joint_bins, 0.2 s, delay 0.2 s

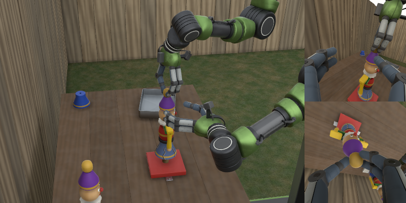R joints -29 17 90 -32 -97 -92, 556 -5 323, 8 20 -98, -47 87 14, 18, tips 0 -18 144, 12 16 146, -12 17 146. L joints 19 9 63 83 -110 -20, 549 133 328, 62 -79 0, -79 -62 0, 75, tips 0 47 146, 12 -45 147, -12 -45 147. Torso joints 836. Base. Camera 788 1139 991, -13 -84 -52, -99 15 0

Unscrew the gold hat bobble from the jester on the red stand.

138 130 125 177 148 39 5 128 130 127 128 126 128 128 126 127 128 128 128 128 128 128 153 128 128 128 128 128 128 128 128 128 128 128 128 128
